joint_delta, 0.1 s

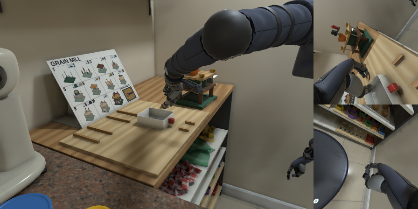R joints -24 12 -9 49 22 -10 -6, 96 -291 487, -37 0 -93, 93 0 -37, 0, tips 32 78 95, 29 110 121, 5 40 64, -10 37 59, -22 37 54. L joints 49 86 -73 114 92 -24 -61, 475 358 983, 44 16 -88, -35 94 0, 26, tips 15 -26 124, 23 -68 125, 6 -67 125, -10 -40 66, -22 -39 60. Torso joints 800. Camera -155 956 1308, 71 -61 -35, -65 -76 -1

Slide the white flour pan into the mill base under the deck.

R500500499500501500500500t501500500i500500500m500500500r500500500l500500500 L500500500502496500504499t500500500m500499500r500500500l500500500
